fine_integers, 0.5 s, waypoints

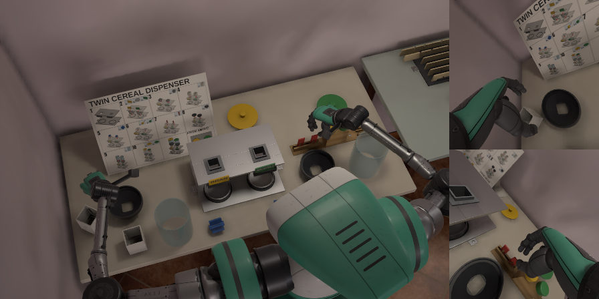R 542 -239 914, 3 6 -100, 93 38 5, 15, tips 15 32 124, 24 61 125, 7 62 125, -10 40 66, -21 39 59. L 497 502 948, 0 2 -100, -94 -34 -1, 75, tips 14 -2 124, 23 -91 126, 6 -91 125, -10 -40 66, -21 -39 59. Base. Camera -319 304 2464, 49 -12 -86, -27 -96 -2
54223,-23857,91432,-17496,-25997,-1015,1480,1513,3175,12416,2392,6133,12508,673,6178,12484,-959,3991,6628,-2128,3937,5946,49678,50191,94756,-25586,17869,217,7452,1447,-184,12434,2335,-9141,12570,636,-9132,12507,-1026,-4046,6562,-2111,-3897,5916,0,0,0

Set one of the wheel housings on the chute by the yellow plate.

54231,-23859,91421,-17496,-25996,-1010,1479,1527,3184,12417,2387,6060,12532,671,6185,12481,-963,3990,6636,-2104,3927,5901,48820,57545,90748,-28962,11908,187,7435,1454,-190,12436,2332,-9160,12568,629,-9099,12502,-1029,-4043,6573,-2062,-3880,5864,-3,4,2
